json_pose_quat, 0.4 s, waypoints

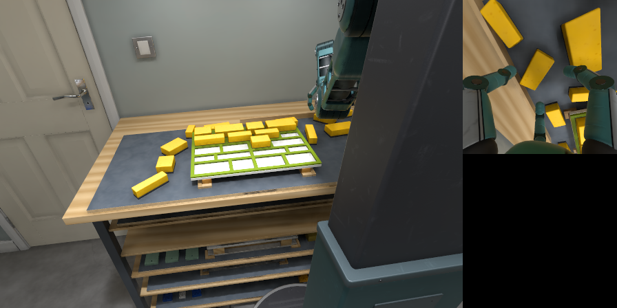R 577 -198 961, 0 0 -100, -66 75 0, 89, tips 0 -53 152, 46 26 152, -46 26 153. Base. Camera -350 282 1404, 83 -7 -55, -12 -99 -5
{"arm": {"position": [0.577, -0.198, 0.961], "rotation": [0.001, -0.355, 0.935, -0.001], "gripper": 0.089, "thumb": [0.000, -0.053, 0.152], "index": [0.046, 0.026, 0.152], "middle": [-0.046, 0.026, 0.153]}, "base": [0.000, 0.000, 0.000]}

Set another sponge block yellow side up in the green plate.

{"arm": {"position": [0.576, -0.198, 0.931], "rotation": [0.001, -0.359, 0.933, -0.001], "gripper": 0.065, "thumb": [0.000, -0.040, 0.152], "index": [0.036, 0.020, 0.152], "middle": [-0.035, 0.020, 0.153]}}
